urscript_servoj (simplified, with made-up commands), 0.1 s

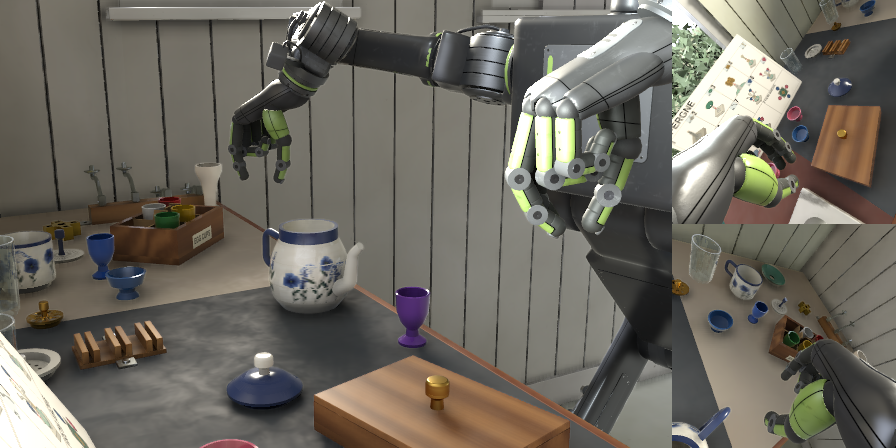R joints 108 65 -98 127 69 -113 119, 400 -341 163, 0 -1 -100, 42 -91 1, 28, tips 15 17 124, 15 76 126, 6 44 74, -10 40 66, -21 39 60. L joints 94 60 -72 92 98 -75 -8, 524 276 232, 0 0 -100, -76 65 0, 13, tips 15 -33 125, 24 -60 125, 6 -61 126, -10 -40 66, -21 -39 60. Torso joints 342. Base. Camera 982 597 363, -59 -77 -25, -79 61 -1
right: servoj([1.8861, 1.1384, -1.7129, 2.2206, 1.2053, -1.9737, 2.0807])
right: rq_move(181)
right: set_thumb([0.015, 0.017, 0.124])
right: set_index([0.015, 0.076, 0.126])
right: set_middle([0.006, 0.044, 0.074])
right: set_ring([-0.010, 0.040, 0.066])
right: set_little([-0.021, 0.039, 0.060])
left: servoj([1.6405, 1.0539, -1.2483, 1.6075, 1.7095, -1.3074, -0.1356])
left: rq_move(221)
left: set_thumb([0.015, -0.033, 0.125])
left: set_index([0.024, -0.060, 0.125])
left: set_middle([0.006, -0.061, 0.126])
left: set_ring([-0.010, -0.040, 0.066])
left: set_little([-0.021, -0.039, 0.060])
set_torso([0.342])
set_base([0.000, 0.000, 0.0000])

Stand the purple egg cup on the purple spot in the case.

right: servoj([2.0219, 0.9695, -1.8589, 2.2409, 1.3324, -1.9158, 2.2497])
right: rq_move(180)
right: set_ring([-0.010, 0.041, 0.066])
left: servoj([1.6416, 1.0544, -1.2476, 1.6076, 1.7103, -1.3090, -0.1353])
left: rq_move(220)
left: set_thumb([0.015, -0.032, 0.125])
left: set_index([0.024, -0.061, 0.125])
set_torso([0.341])
set_base([0.000, 0.000, 0.0001])
